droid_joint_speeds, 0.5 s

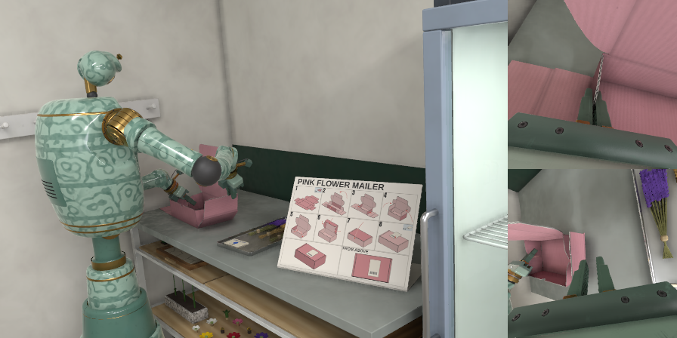R joints 38 57 -53 113 82 -65 64, 452 -201 154, 36 46 -81, 8 -89 -46, 15. L joints 6 7 -11 98 19 -64 26, 511 204 41, 71 -6 -70, -9 -100 0, 2. Torso joints 458. Base. Camera -663 -1778 635, 60 77 -20, 77 -63 -9

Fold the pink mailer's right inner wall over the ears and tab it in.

[-0.15, -0.22, -0.08, -0.17, -0.28, 0.16, -0.03, 0.86, 0.00, 0.00, 0.00, 0.00, 0.00, 0.00, 0.00, 1.00, 0.000, 0.000, 0.000, 0.000]
